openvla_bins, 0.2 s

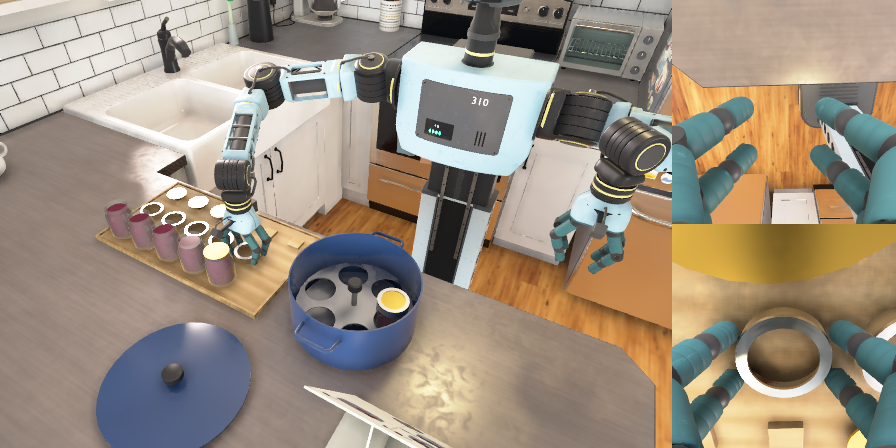R -220 65 1066, 0 77 64, -86 -33 39, 57, tips 19 -37 131, 19 37 131, -19 37 131, -19 -37 131. L 437 55 776, -1 77 63, -85 -34 40, 38, tips 18 27 131, 19 -27 131, -19 -27 131, -19 27 131. Base. Camera 754, 1 -77 -64

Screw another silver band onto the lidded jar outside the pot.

128 128 128 128 128 128 110 128 132 128 128 124 128 128 124 128 128 132 128 128 128 128 128 128 128 86 128 128 128 128 128 128 128 128 128 128 128 128 128 128 128
